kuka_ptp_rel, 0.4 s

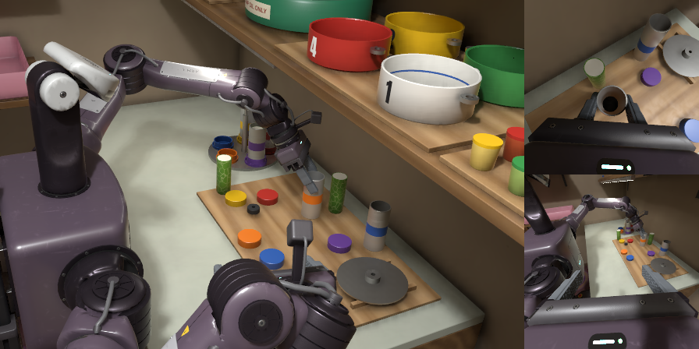R joints 88 119 -41 116 -77 87 -123, 254 -322 327, 21 91 -36, 98 -22 0, 110. L joints 123 46 -119 90 -48 18 -77, 643 180 99, 45 -36 -82, -63 -77 0, 46. Torso joints 529. Base. Camera -40 -868 827, 40 77 -50, 90 -43 5

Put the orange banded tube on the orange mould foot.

R: PTP_REL {A1 -0.01, A2 0.10, A3 0.03, A4 0.03, A5 -0.02, A6 0.08, A7 -0.06}
L: PTP_REL {A1 3.06, A2 0.08, A3 1.09, A4 -0.65, A5 -3.41, A6 2.38, A7 0.03}
L: GRIP(34.6)
